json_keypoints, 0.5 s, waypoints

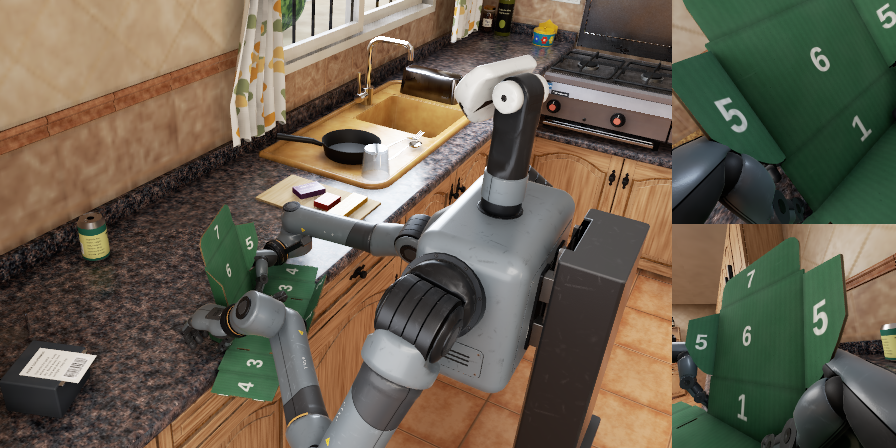R 625 -75 933, -28 82 -51, 72 53 45, 53, tips 16 13 124, 27 83 124, 6 83 125, -16 83 121. L 570 88 931, 25 -13 -96, -97 -6 -25, 30, tips 20 -24 123, 26 -71 125, 6 -71 124, -15 -71 121. Base. Camera -201 928 1866, 43 -75 -50, -85 -52 4
{"right": {"points": [659.1, -172.8, 993.8, 598.9, -94.1, 916.8, 651.9, -55.6, 949.6], "thumb": [16.2, 13.3, 123.6], "index": [26.9, 83.0, 124.4], "middle": [5.6, 83.2, 124.6], "ring": [-15.8, 83.3, 120.8]}, "left": {"points": [539.6, 103.8, 1045.7, 545.9, 86.2, 924.5, 594.1, 89.4, 936.9], "thumb": [20.4, -24.2, 123.1], "index": [25.7, -70.8, 124.8], "middle": [5.6, -70.5, 124.4], "ring": [-14.7, -71.2, 121.3]}, "base": [0.0, 0.0, 0.000]}

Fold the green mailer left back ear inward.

{"right": {"points": [654.5, -169.6, 981.0, 587.8, -95.8, 899.9, 653.9, -47.9, 940.2], "thumb": [11.0, -5.3, 121.9], "index": [27.2, 83.4, 124.5], "middle": [5.6, 83.0, 124.6], "ring": [-15.5, 83.5, 120.8]}, "left": {"points": [516.0, 157.5, 1058.4, 521.3, 140.2, 937.0, 570.7, 143.8, 949.4], "thumb": [16.6, -22.5, 123.3], "index": [25.5, -71.1, 124.7], "middle": [5.6, -70.6, 124.3], "ring": [-14.7, -71.3, 121.3]}, "base": [-0.3, 0.0, 0.000]}
